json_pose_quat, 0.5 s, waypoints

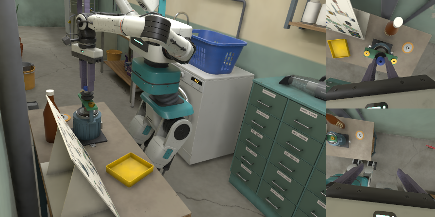R 340 -278 1206, 0 0 -100, 0 -100 0, 128. L 433 154 1003, 0 0 -100, 44 -90 0, 30. Base. Camera 699 1192 1432, -47 -77 -43, -87 48 11
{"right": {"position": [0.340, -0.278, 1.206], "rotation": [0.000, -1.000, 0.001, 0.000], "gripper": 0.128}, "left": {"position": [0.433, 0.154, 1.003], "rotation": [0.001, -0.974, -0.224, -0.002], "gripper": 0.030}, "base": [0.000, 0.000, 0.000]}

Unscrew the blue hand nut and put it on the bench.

{"left": {"position": [0.433, 0.154, 1.006], "rotation": [0.000, -0.731, -0.682, -0.001], "gripper": 0.000}}
